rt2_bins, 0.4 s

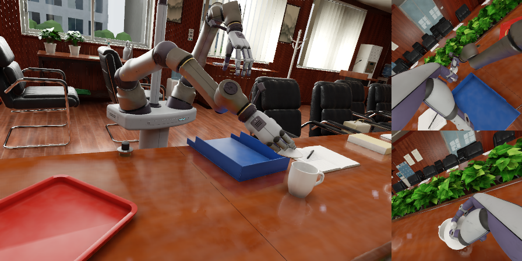R 833 -113 160, 38 74 -55, 84 -52 -12, 0, tips 16 35 136, 24 64 138, 5 32 79, -11 28 70. L 505 -32 338, 0 0 -100, -93 38 0, 106, tips 17 12 136, 28 -115 137, 5 -116 138, -18 -116 134. Camera 1128 -859 421, -64 69 -33, 69 71 14

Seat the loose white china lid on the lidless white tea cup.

0 145 144 128 128 129 103 255 128 128 128 128 128 128 128 128 128 128 128 128 128 128 128 128 128 128 0 128 128 128 128 128 128 128 128 128 128 128 128
